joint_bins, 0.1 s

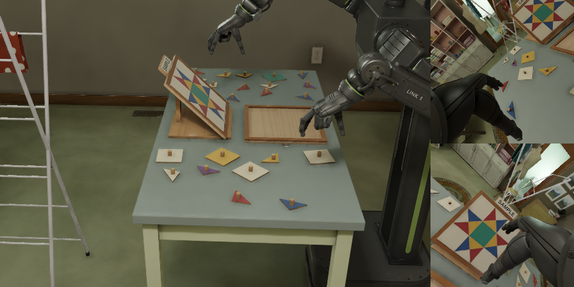R joints 121 6 -110 84 -94 69 -101, 566 57 247, 0 0 -100, 100 0 0, 81, tips 13 -11 103, 20 89 104, 5 90 105, -9 33 56, -18 32 50. L joints -56 57 81 128 86 -80 5, 315 472 182, 0 -2 -100, -100 1 0, 81, tips 13 11 103, 20 -89 104, 5 -90 105, -8 -33 55, -18 -32 50. Torso joints 648. Base. Camera 540 1665 797, 3 -88 -48, -100 -4 0

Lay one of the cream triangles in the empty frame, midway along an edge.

128 128 128 128 128 128 128 255 128 128 128 128 128 128 128 128 128 128 128 128 128 128 128 138 131 115 127 126 131 130 255 128 128 128 128 128 128 128 128 128 128 128 128 128 128 128 129 128 128 128
